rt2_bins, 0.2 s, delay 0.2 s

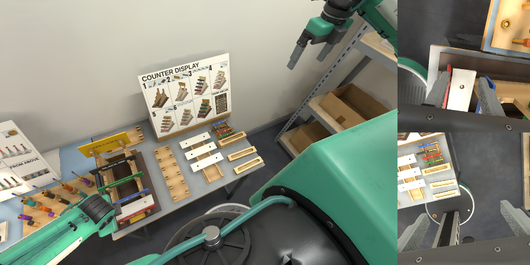R 437 -244 1255, 0 0 -100, 0 -100 0, 110. L 321 486 866, 15 11 -98, 99 5 16, 44. Base. Camera 120 272 1580, 49 -25 -83, -39 -92 5

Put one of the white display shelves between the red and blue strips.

0 128 128 128 128 128 128 0 127 128 141 128 128 128 159 128 128 128
